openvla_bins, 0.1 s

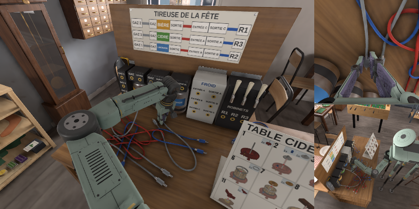R 29 83 757, -10 65 75, -87 31 -39, 15. Base. Camera 562, 0 -78 -63

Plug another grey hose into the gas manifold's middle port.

128 124 125 128 128 128 0 128 128 128
